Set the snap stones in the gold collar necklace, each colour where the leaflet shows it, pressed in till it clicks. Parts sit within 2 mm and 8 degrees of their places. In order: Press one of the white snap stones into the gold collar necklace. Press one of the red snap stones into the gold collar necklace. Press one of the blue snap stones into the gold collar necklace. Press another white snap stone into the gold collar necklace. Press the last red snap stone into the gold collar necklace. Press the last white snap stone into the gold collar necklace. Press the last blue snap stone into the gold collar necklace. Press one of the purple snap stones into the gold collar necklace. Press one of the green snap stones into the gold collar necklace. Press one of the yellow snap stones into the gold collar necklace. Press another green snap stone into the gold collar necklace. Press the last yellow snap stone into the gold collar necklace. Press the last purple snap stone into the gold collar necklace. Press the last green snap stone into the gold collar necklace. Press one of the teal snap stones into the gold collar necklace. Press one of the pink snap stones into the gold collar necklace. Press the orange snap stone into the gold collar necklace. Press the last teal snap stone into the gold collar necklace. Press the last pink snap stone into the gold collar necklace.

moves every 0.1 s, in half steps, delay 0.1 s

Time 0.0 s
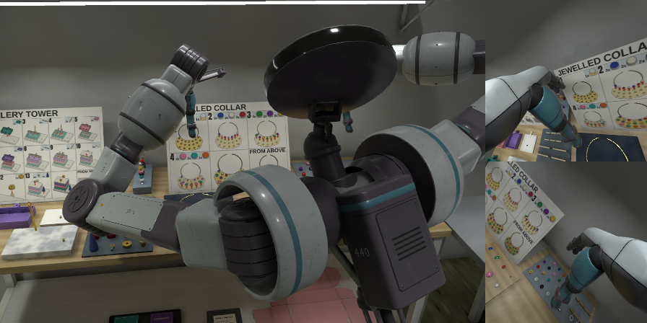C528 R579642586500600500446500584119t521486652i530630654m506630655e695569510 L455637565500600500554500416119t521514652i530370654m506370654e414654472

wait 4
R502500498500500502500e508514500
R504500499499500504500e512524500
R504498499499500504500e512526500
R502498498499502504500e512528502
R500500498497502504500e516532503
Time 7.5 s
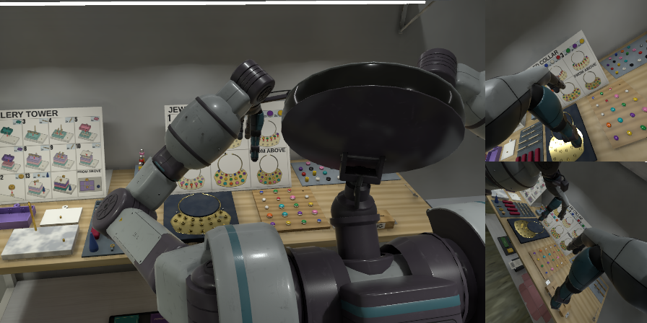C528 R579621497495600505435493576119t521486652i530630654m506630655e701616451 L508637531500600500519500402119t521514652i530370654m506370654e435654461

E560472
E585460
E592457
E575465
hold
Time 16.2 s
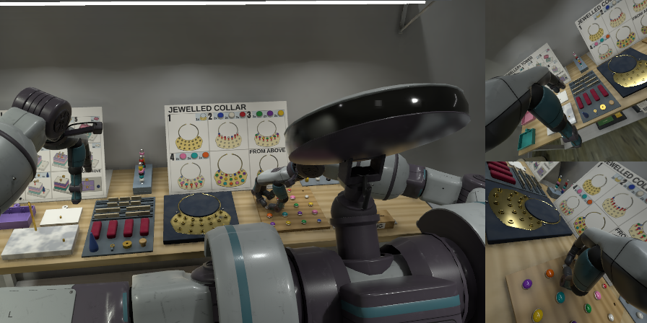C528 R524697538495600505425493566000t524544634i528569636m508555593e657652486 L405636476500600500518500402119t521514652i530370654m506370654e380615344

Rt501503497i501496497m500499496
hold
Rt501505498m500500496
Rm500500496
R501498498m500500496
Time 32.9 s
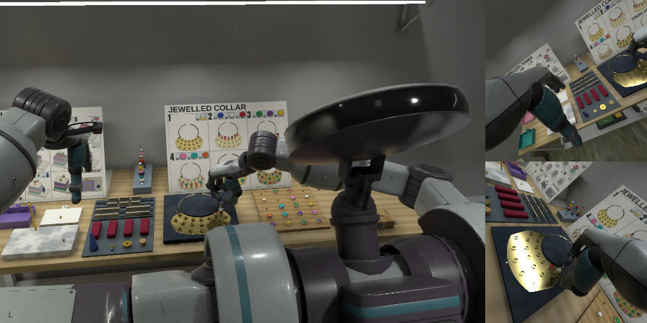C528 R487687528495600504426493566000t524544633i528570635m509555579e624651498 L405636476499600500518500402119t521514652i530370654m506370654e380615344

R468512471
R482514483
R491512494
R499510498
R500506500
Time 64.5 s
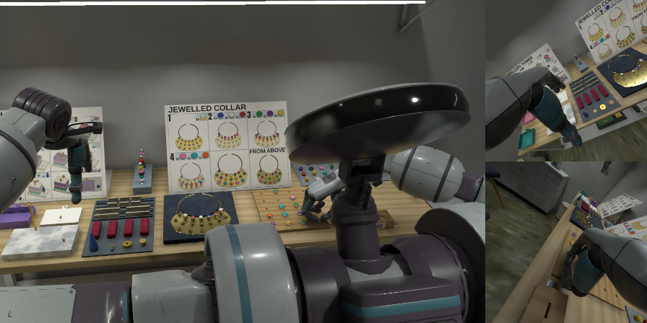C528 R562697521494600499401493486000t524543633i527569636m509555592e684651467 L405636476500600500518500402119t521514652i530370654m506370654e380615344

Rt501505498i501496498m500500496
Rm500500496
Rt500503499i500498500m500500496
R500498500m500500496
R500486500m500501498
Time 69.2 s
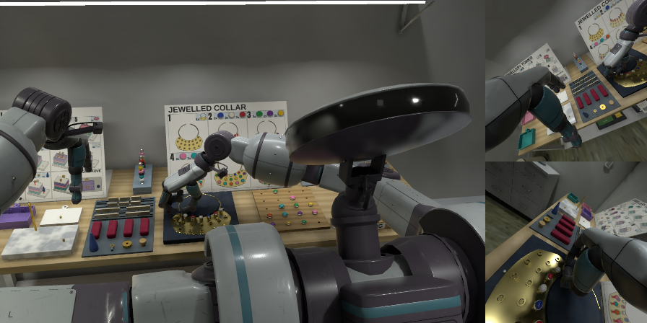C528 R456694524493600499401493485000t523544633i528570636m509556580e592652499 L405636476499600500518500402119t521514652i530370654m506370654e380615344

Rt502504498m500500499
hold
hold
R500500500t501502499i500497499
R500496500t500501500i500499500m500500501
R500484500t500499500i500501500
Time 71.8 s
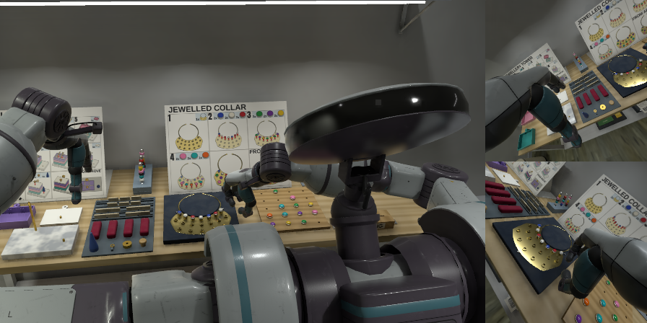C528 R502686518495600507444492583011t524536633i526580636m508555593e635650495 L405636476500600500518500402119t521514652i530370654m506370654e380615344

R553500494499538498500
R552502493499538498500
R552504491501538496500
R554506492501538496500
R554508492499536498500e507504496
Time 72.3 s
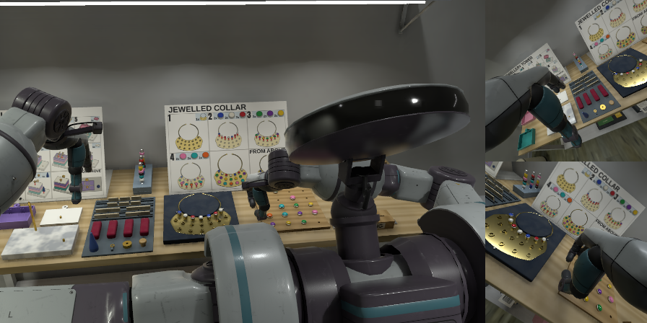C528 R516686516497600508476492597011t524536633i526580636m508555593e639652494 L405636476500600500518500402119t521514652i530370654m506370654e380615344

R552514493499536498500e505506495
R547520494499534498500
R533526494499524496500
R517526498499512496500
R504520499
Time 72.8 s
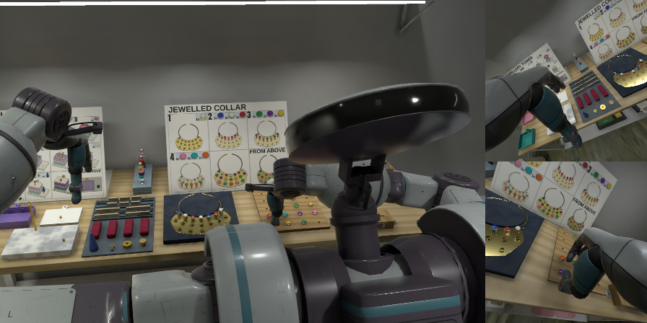C528 R528690514499600508505492600011t524536633i526580636m508555593e641655492 L405636476500600500518500402119t521514652i530370654m506370654e380615344

R500514500
hold
R500502500
hold
hold
R498514499499502502500t500503500i500496499
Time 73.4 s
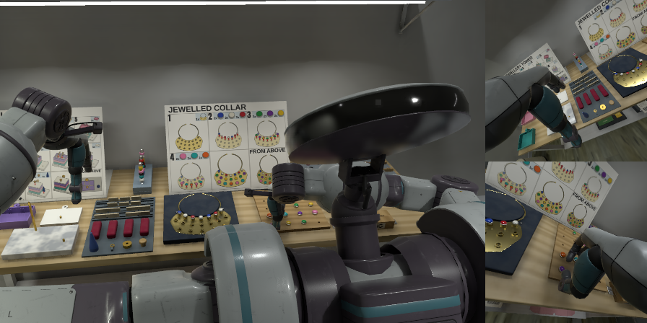C528 R529693514501600508506492600011t524536633i526580636m508555593e641656492 L405636476500600500518500402119t521514652i530370654m506370654e380615344

R496526499t500505500i500494499
R498524499
R499510502t500503500i501495500
R500504500t500502500i501495500
Rt500502500
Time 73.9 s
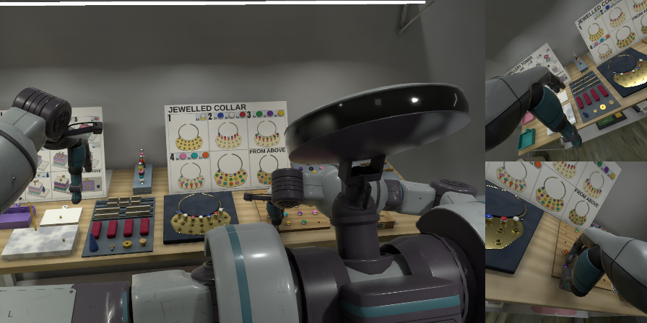C528 R528697515500600507507493599003t524541633i527573635m508555593e641659491 L405636476500600500518500402119t521514652i530370654m506370654e380615344

Rt499503500i500495500
Rt500500499i500499500
Rt500502498i500497498m500500498
Rm500500496
Rt501504499i501496499
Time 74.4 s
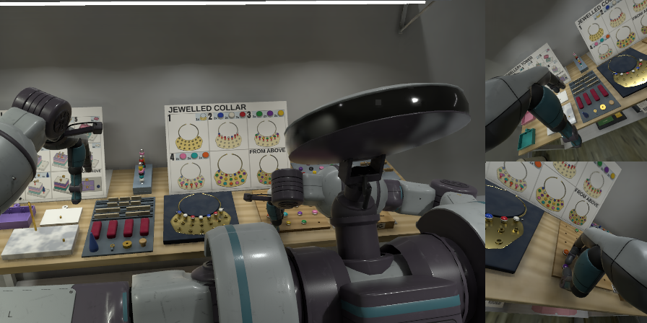C528 R528697514500600507507493599001t524541633i527570635m508555592e641659491 L405636476500600500518500402119t521514652i530370654m506370654e380615344

R500500500t501505499i501496499m500500496
R500498500t501506498i501495498m500500496e501492502
R500488500t501507498m500500496e501488504
R496474501t501507497i501494497m500500496e494484509
R476458506e473480516
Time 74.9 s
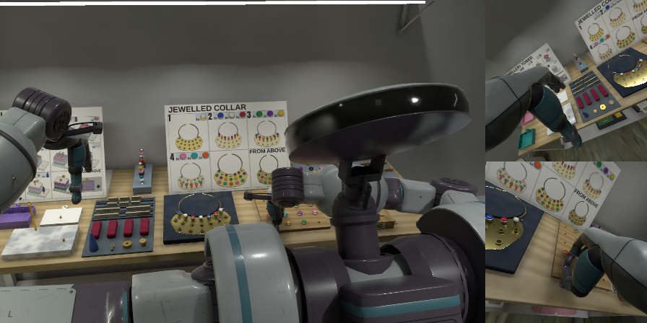C528 R528695514500600507507493599000t524542634i527570636m508555585e641658491 L405636476500600500518500402119t521514652i530370654m506370654e380615344

R452452510498498499500t501508496i501493496m500500496e448478523
R423462517e422482527
R405480522m500500497e404490526
R398492525m500501497e397492522
R403500522e407496516
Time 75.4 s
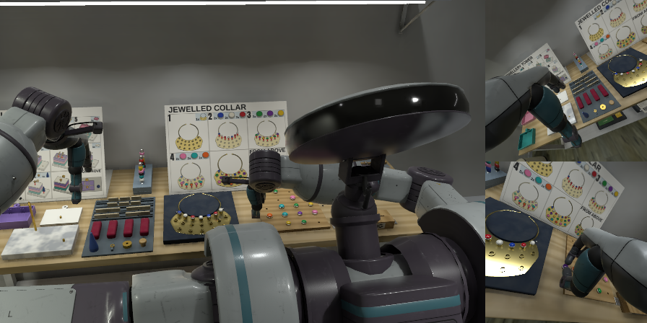C528 R511687518500600506507494600000t524542634i527570636m508555580e626653497 L405636476499600500518500402119t521514652i530370654m506370654e380615344

R416504519502498501500e421498510
R434508515e439500504
R456512511
R476514506
R489514501
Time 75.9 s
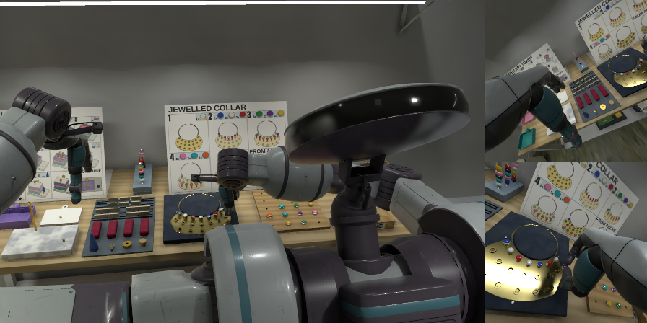C528 R494688522501600506506494600001t524542634i527570636m508556578e607653499 L405636476499600500518500402119t521514652i530370654m506370654e380615344

R498512501t501506498i501495498
Rt501504498i501496498
Rm500500502
hold
Rm500499502
R500502500
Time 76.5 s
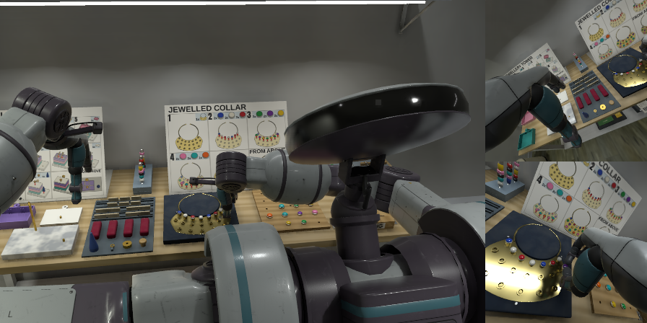C528 R493690522500600507506493600001t524542634i527570636m508556579e606654499 L405636476500600500518500402119t521514652i530370654m506370654e380615344

R500506500
R500510500
R500510500502500501500
R500512500
R500512500
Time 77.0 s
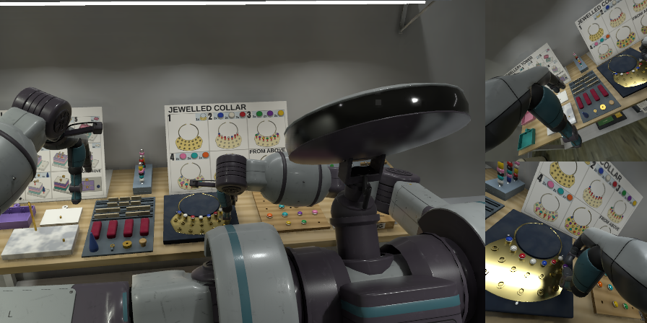C528 R493692522500600507506493600000t524542634i527570636m508555581e606655499 L405636476500600500518500402119t521514652i530370654m506370654e380615344

R500512500
R500512500
R500514500m500500501
R500500500t501506498i501495498m500501500
Ri501494498m500501499
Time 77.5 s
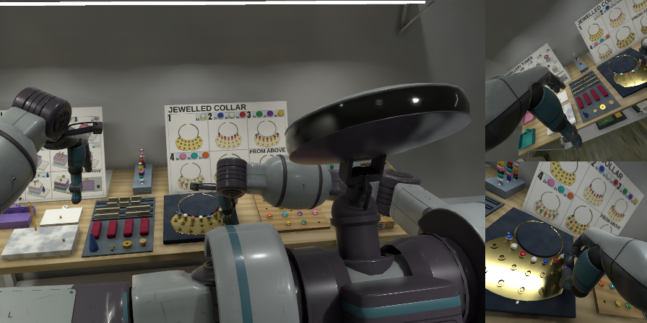C528 R493694522500600508506492600001t524541633i527570635m508555581e606656498 L405636476499600500518500402119t521514652i530370654m506370654e380615344

Rm500501498
R500502500
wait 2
Rm500500499
R500500500t500503499i500497499
R500496500t500499500i500500501m500500501
R500486500i500501500m500500501
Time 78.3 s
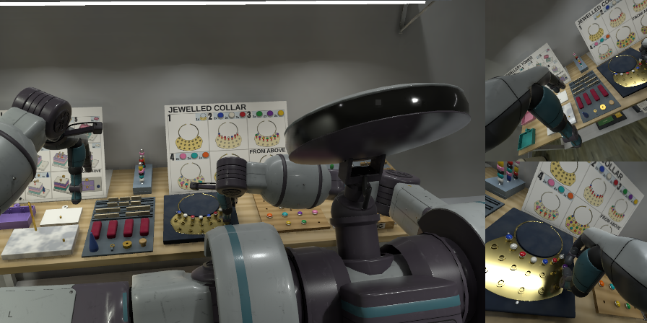C528 R493694522500600507506493600001t524541634i527570636m508556579e606656498 L405636476500600500518500402119t521514652i530370654m506370654e380615344

R503474503500498500500
R518468517500486500500t500497500i499505499m500499504
R534472534500474500500t500494500i499508500m500498508
R546482545498466499500t500494500i499509500m500498509e585474498
R549490548498464499500t500496500i499506500m500500507e593476494
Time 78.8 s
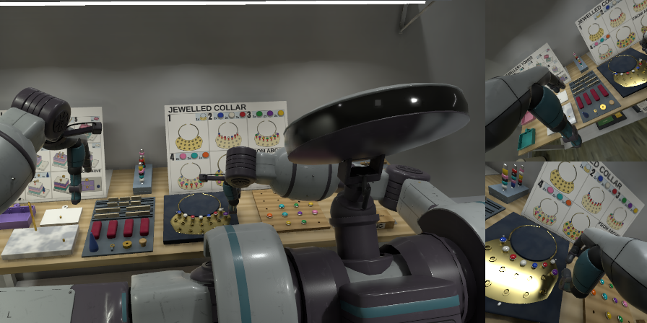C528 R496688526500600508497492600005t524538633i527574636m508555584e612653499 L405636476500600500518500402119t521514652i530370654m506370654e380615344

R551494551499462502500t500499500m500500505e594484488
R549498550499462502500t500501500e591488485
R551500551499462502500m500500502
R551500549499460502500
R551500549499460502500
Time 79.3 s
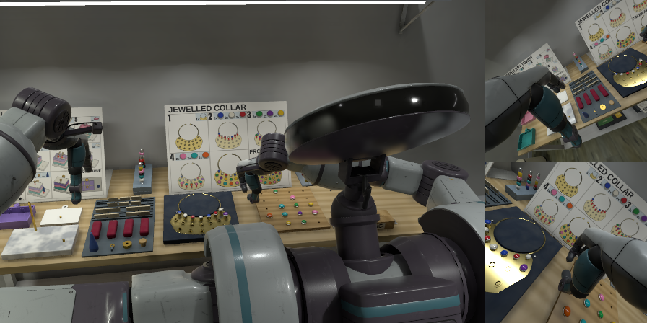C528 R510687540498600507461493592011t524536633i526580636m508554592e634648496 L405636476500600500518500402119t521514652i530370654m506370654e380615344

R549498550499462502500m500500501
R551498551499462502500
R551500551499462502500e550486482
R551502551499462502500e543484485
R549506550499462502500
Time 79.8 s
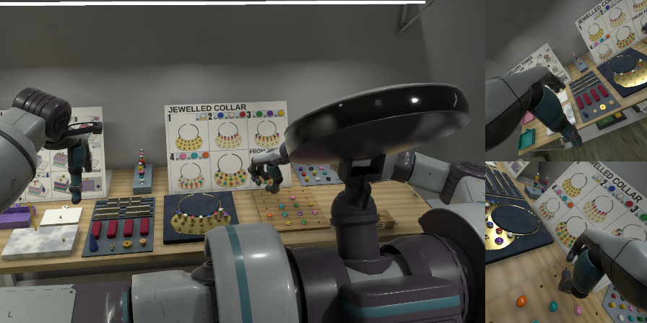C528 R523687552497600506432494573011t524536633i526580636m508554593e649646491 L405636476500600500518500402119t521514652i530370654m506370654e380615344

R546514545499464502500
R541520542499470502500
R528522528499480502500
R515522514500490500500
R505520503
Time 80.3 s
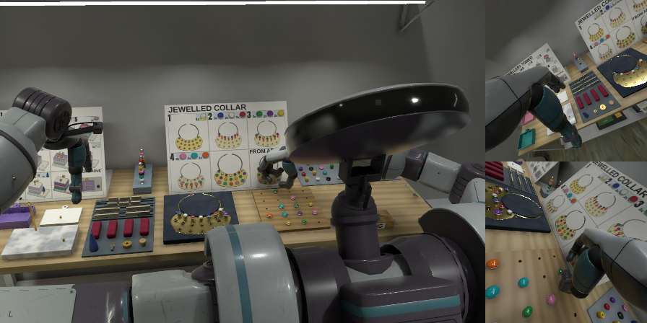C528 R532691562494600504416493553011t524536633i526580636m508554593e655646489 L405636476500600500518500402119t521514652i530370654m506370654e380615344

R499514502
R500506500500500500500
R500502500
hold
hold
R499512498499500502500t500503500i501496500
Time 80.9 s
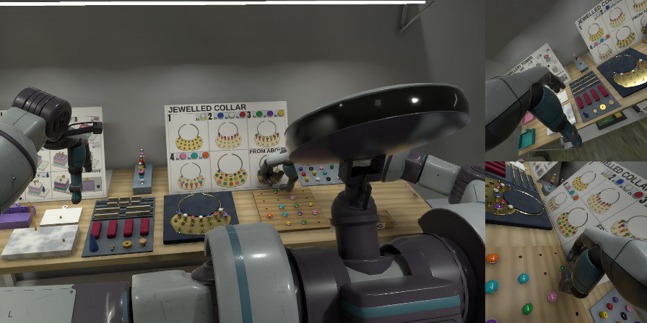C528 R532694562495600504415493553011t524536633i526580636m508554593e655647488 L405636476500600500518500402119t521514652i530370654m506370654e380615344

R499524498t500504500i501495500
R499522498t500504500i501495500
R500510500t500503500i500495500
Rt500502500i500495500e499494502
Rt500503500i501495500
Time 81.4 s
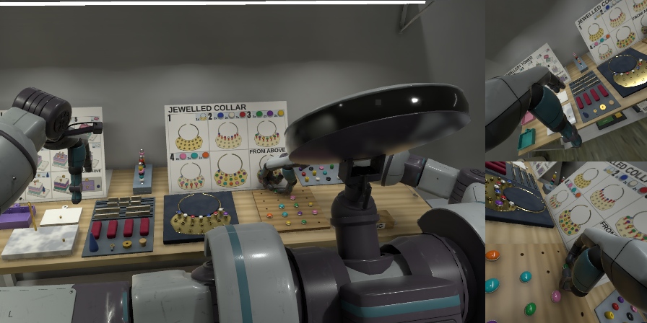C528 R532697562494600504415493552003t524540634i527574636m508554593e655649488 L405636476500600500518500402119t521514652i530370654m506370654e380615344

Rt500503500i501494500
Rt500504500i501495500
Rt500501499i500498499
Rt500503497i500497497m500500498
Rm500500496
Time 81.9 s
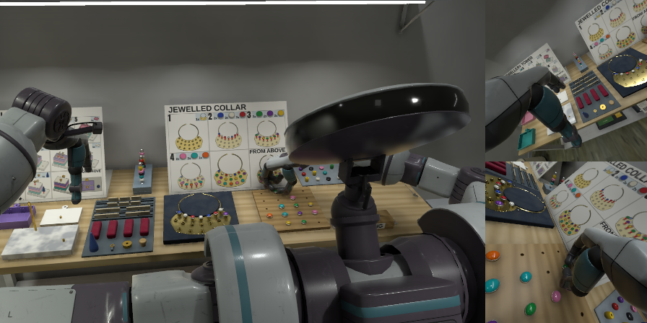C528 R532697562494600504415493553000t524541634i527570636m508554593e655648488 L405636476500600500518500402119t521514652i530370654m506370654e380615344

R500502500t501506498i501495498
R500498500i501494498m500500496
R500486500t501507498m500500496
R495472497t501507497i501493497m500500496
R480458482
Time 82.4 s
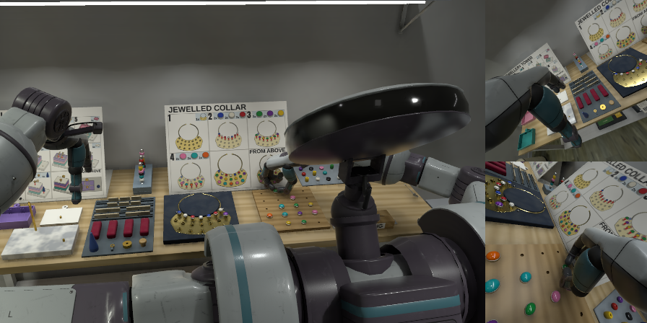C528 R532696562494600504415493553000t524542634i527570636m509554587e655648488 L405636476500600500518500402119t521514652i530370654m506370654e380615344

R462452463498498499500t501508496i502492495m500500496
R441462443
R424480428m500500496e469490516
R416494420500500500500e462496517
R414496419i501492496m500501497e456502517
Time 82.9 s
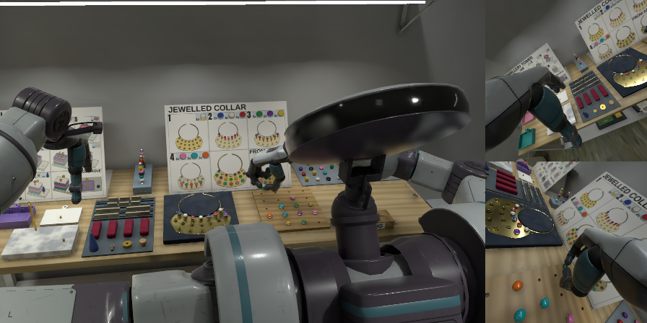C528 R519687549494600503415493552000t524542634i528570636m509554581e651645491 L405636476499600500518500402119t521514652i530370654m506370654e380615344

R414502419e452508518
R416502420
R419502423
R424502428
R434506439e447508513
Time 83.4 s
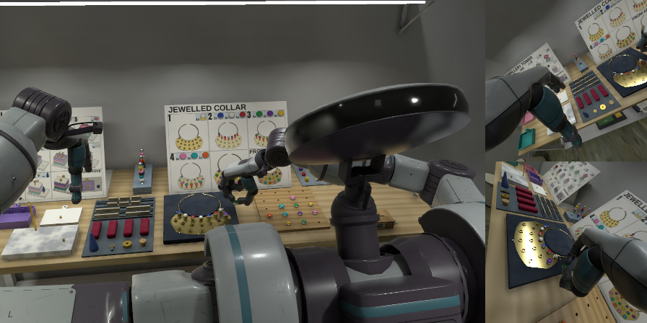C528 R497687528494600503415493552000t524542634i527570636m509555579e638647495 L405636476499600500518500402119t521514652i530370654m506370654e380615344

R447508451e454504510
R466510466
R480514480
R490514491
R497512497
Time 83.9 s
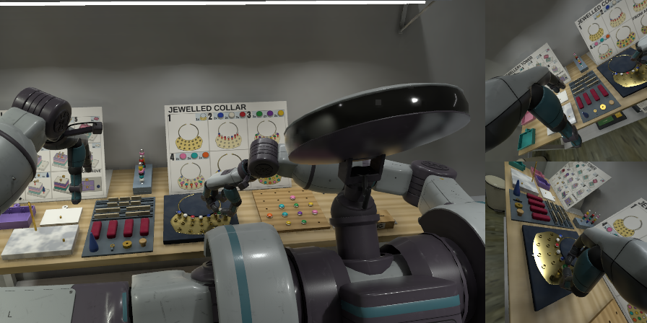C528 R487690518494600503415493552000t524542634i527570636m509555579e628649497 L405636476500600500518500402119t521514652i530370654m506370654e380615344

hold
hold
hold
R502502501
R504508501
R504510501
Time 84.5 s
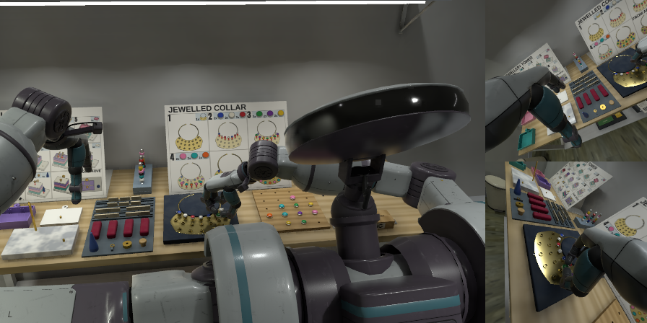C528 R487691518494600503415493552000t524542634i527570636m509555579e627650497 L405636476500600500518500402119t521514652i530370654m506370654e380615344

R502512501
R500512500
R500514500
R500512500
R500514500
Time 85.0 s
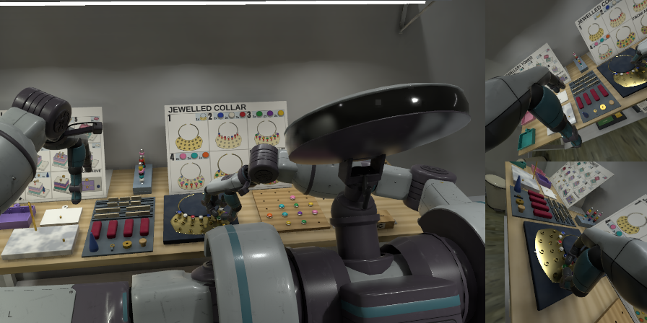C528 R487694518494600503415493552000t524542634i527570636m509555579e628652497 L405636476500600500518500402119t521514652i530370654m506370654e380615344

R500500500
hold
hold
hold
hold
hold
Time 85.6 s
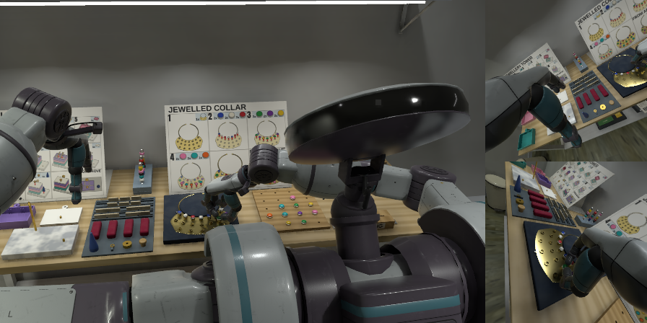C528 R487694518494600503415493552000t524542634i527570636m509555579e628652497 L405636476500600500518500402119t521514652i530370654m506370654e380615344

R500498500t500506498i501494497
R500494500t500502499i500498499
R500482500t500499500i500501500
R506470500
R533468499t500497500i499505500m500499503
R567472497500502500500t500494500i499508499m500500507
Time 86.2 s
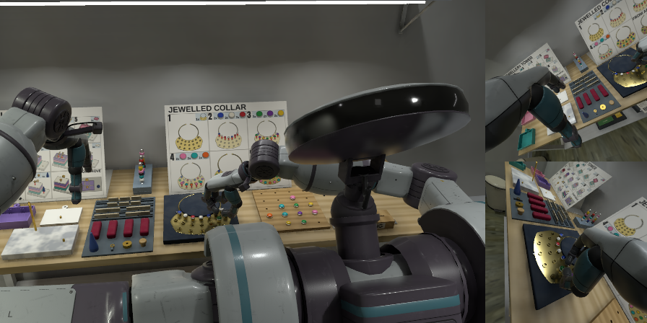C528 R488689518494600503415493552001t524541633i527570636m509555579e628651497 L405636476500600500518500402119t521514652i530370654m506370654e380615344

R598482499t500492500i499510499m500498509e591484477
R612492499500502500500t500495500m500499509e606484466
R618498499500504500500t500498500m500500507e613488458
R617500496t500501500i500501500e610490451
R615504497499502498500e605490447
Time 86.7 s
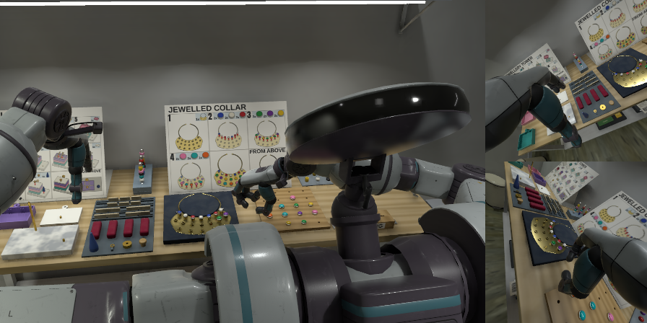C528 R514686518493600505416492554012t524535633i526581635m509554591e651647490 L405636476500600500518500402119t521514652i530370654m506370654e380615344

R608506500499502498500t500501500e597488445
R591514500m500500501e582490449
R570520500500502500500
R544526499
R521528499499502498500
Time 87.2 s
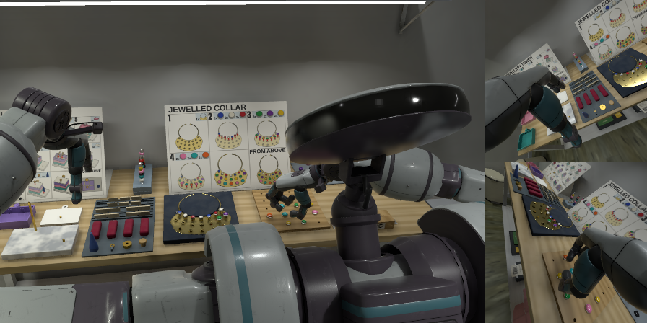C528 R538689517494600505417492556011t524536633i526581635m509554593e674645477 L405636476500600500518500402119t521514652i530370654m506370654e380615344

R508520502
R502514501
R500506500
hold
hold
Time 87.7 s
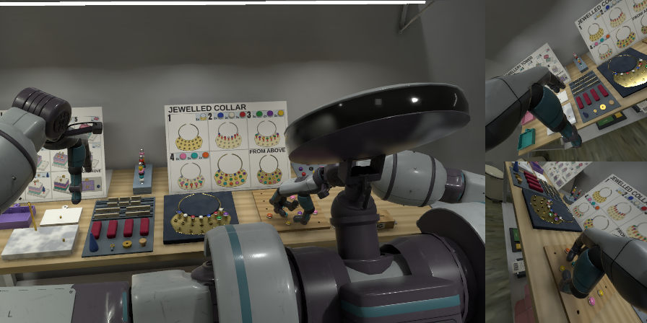C528 R540693517495600504418493556011t524536633i526581635m509554593e676647474 L405636476500600500518500402119t521514652i530370654m506370654e380615344

hold
R498514499499500502500t500501500i500498500
R497526497t500504500i500495500
R497524497
R498510499i500495500
Rt500502500i500495500
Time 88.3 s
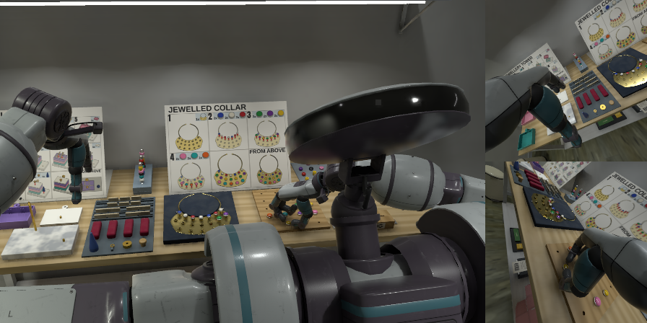C528 R539697517494600504418493556006t524539633i526577635m509554593e676649474 L405636476500600500518500402119t521514652i530370654m506370654e380615344

Rt500502500i501495500
Rt500503500i501495500
Rt500504500i501495500
Rt500504500i500495500
Rt500501499i500499499
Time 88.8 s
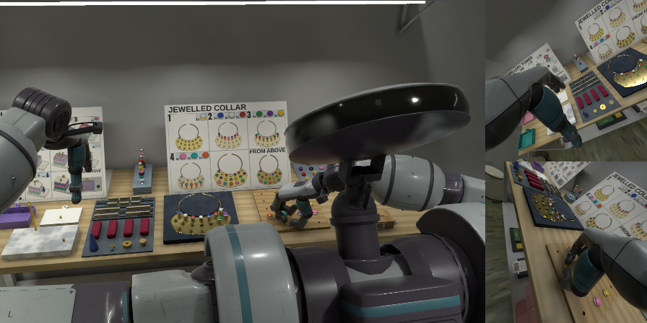C528 R539697517494600504418492556000t524541634i527570636m509554593e676649474 L405636476500600500518500402119t521514652i530370654m506370654e380615344

Rt501503497i501497497m500500498
Rm500500496
Rt501505498i501495498
Rt500506498m500500496
R500494500i500494498m500500496
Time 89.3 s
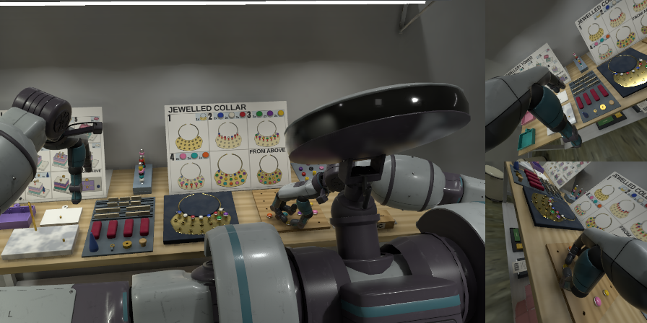C528 R539697517494600504418493556000t524541633i528570635m509554589e676649474 L405636476500600500518500402119t521514652i530370654m506370654e380615344

R500482500t501507497m500500496
R488466499i501493496m500500496
R468454498e472480528
R439456496t501508497i502492496m500500496e447484544
R412470497e423496554
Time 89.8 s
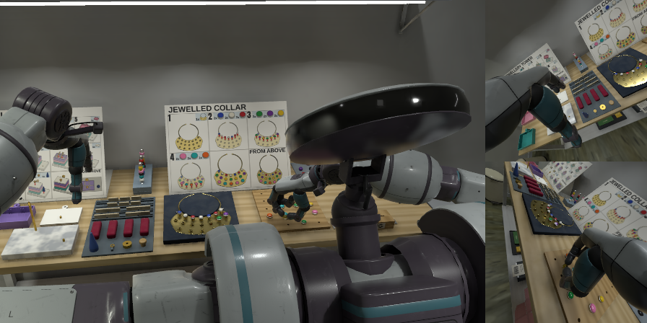C528 R535690517494600504418492556000t524542633i527570636m509554583e674647477 L406636476499600500518500402119t521514652i530370654m506370654e380615344

R396486495e404506557
R389496495m500501498e396510555
R389498495500498500500e394512548
R389498495e393510544
R394500494e397508537
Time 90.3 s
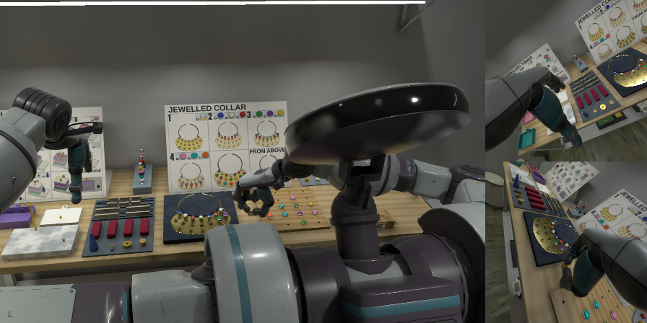C528 R508687516494600503417493556000t524542634i528570636m509555580e650648490 L405636476499600500518500402119t521514652i530370654m506370654e380615344

R398502494e401508529
R410502495e411506522
R426506497e427506516
R447510498
R467514499
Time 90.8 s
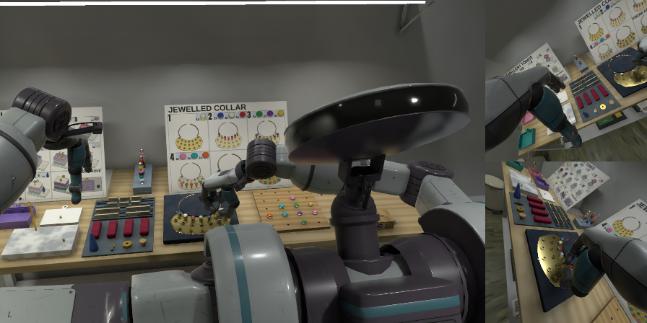C528 R484688514495600503417494555000t524542634i528570636m509555580e626649498 L405636476499600500518500402119t521514652i530370654m506370654e380615344

R484514500
R494512498
R499508498
hold
hold
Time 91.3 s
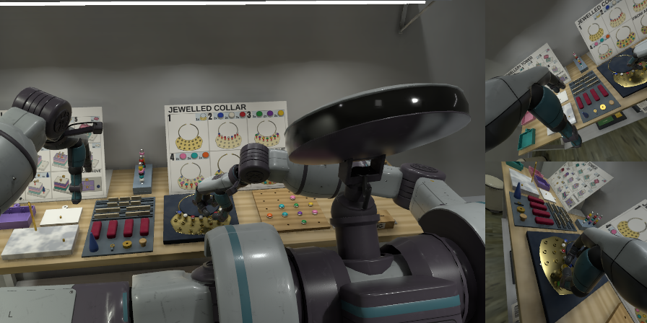C528 R481690514494600504417493555000t524542634i528570636m509555580e621651498 L405636476499600500518500402119t521514652i530370654m506370654e380615344

hold
R499502502
R501508502501502498500
R501512502
R499512502
R499510502
R500512500
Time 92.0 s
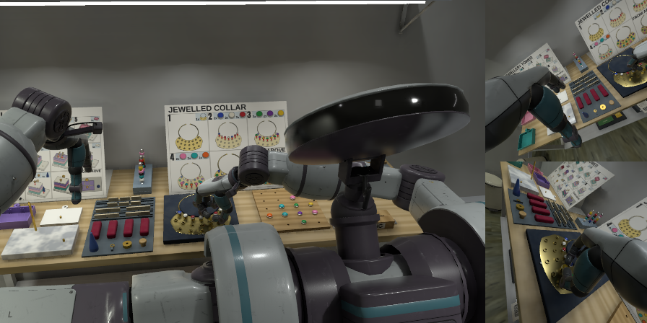C528 R481692515495600504417493556000t524542634i528570636m509555580e621652498 L405636476500600500518500402119t521514652i530370654m506370654e380615344

R500512500
R500514500
R500500500
hold
hold
